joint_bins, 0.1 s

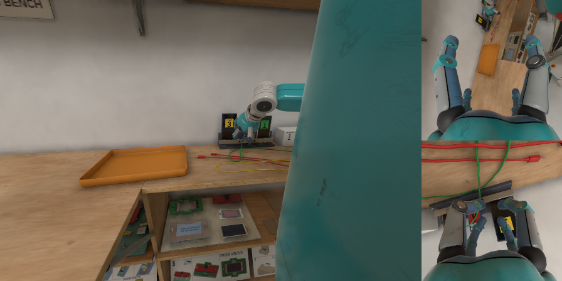R joints -30 68 19 124 29 -70 42, 326 -625 103, 48 -49 -73, 77 -16 62, 34, tips 0 -24 123, 23 0 123, 0 23 123, -24 0 123. L joints 73 45 -20 122 -77 76 -89, 343 41 443, 6 -83 -55, -100 -2 -9, 126, tips 0 73 123, 73 0 123, 0 -73 123, -73 0 123. Torso joints 467. Base. Head -57 20. Camera 126 -78 281, 51 -79 -34, -84 -54 0

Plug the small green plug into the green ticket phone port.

130 122 128 124 120 129 135 68 128 128 128 128 128 128 128 128 128 128 128 128 128 128 128 128 128 128 128 255 128 128 128 128 128 128 128 128 128 128 128 128 128 128 128 128 128 128
